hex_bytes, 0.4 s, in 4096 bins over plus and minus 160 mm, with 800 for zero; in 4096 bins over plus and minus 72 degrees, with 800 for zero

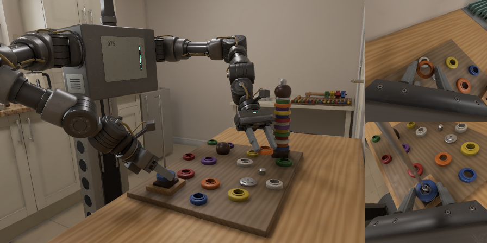R -70 313 721, 61 69 38, 53 0 -85, 53. L 229 258 747, 16 69 -70, -97 1 -22, 44. Camera 379, -1 22 97, 100 5 0

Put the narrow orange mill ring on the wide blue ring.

8008008007FC8018055C68038017FB800800800B04
